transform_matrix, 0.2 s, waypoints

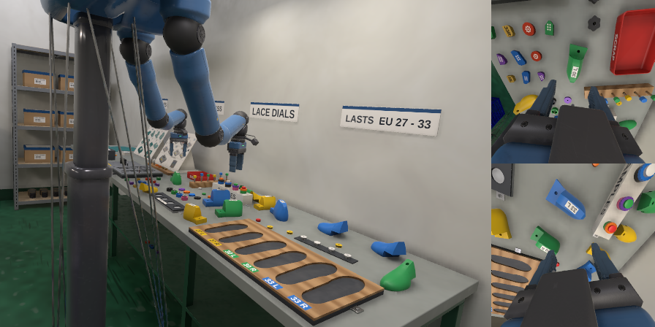R 516 97 189, 0 0 -100, 84 55 0, 69. L 471 630 174, 0 0 -100, 97 -26 0, 64. Base. Camera -330 -1114 436, 59 79 -15, 81 -58 9
right matrix: -0.548 0.837 0.001 0.516 0.837 0.548 -0.004 0.097 -0.004 -0.001 -1.000 0.189; gripper: 0.069
left matrix: 0.256 0.967 -0.003 0.471 0.967 -0.256 0.000 0.630 -0.001 -0.003 -1.000 0.174; gripper: 0.064
base: 0.000 0.000 0.000

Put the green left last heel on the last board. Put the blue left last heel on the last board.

right matrix: -0.785 0.620 0.002 0.501 0.620 0.785 -0.004 0.125 -0.004 -0.002 -1.000 0.179
left matrix: 0.257 0.967 -0.003 0.471 0.967 -0.257 -0.001 0.630 -0.001 -0.003 -1.000 0.174
